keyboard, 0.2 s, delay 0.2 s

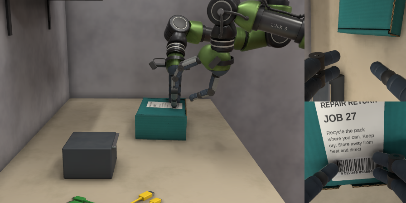R 73 273 1174, -1 100 0, 8 0 100, 45, tips 0 -31 146, 12 31 146, -12 31 146. L 92 198 987, -61 74 27, 76 65 -6, 39, tips 0 29 145, 12 -28 146, -12 -27 146. Base. Camera 363, 0 23 97, 100 0 0

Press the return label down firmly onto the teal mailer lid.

R> d5 r16 w28 k2 j2 x14 thumb 0 -4 2 index 0 1 1 middle 0 2 1
